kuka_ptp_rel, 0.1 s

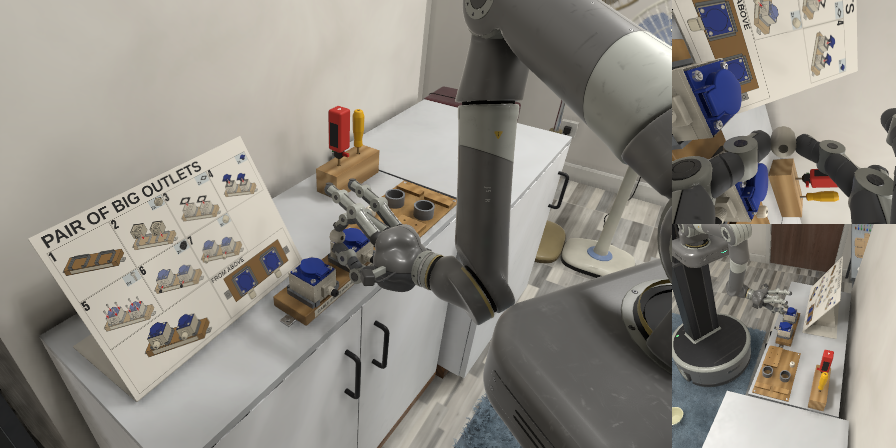R joints 4 68 9 135 16 -120 39, 567 152 140, 89 43 -16, 25 -15 96, 20, tips 0 -23 176, 30 96 176, 0 20 178, -30 95 176. Torso joints 780. Base. Camera -88 411 674, 76 -29 -58, -36 -93 -1

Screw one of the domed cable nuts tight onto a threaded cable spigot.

PTP_REL {A1 3.51, A2 5.06, A3 1.22, A4 -1.36, A5 -3.12, A6 -4.22, A7 3.25}
GRIP(5.3)
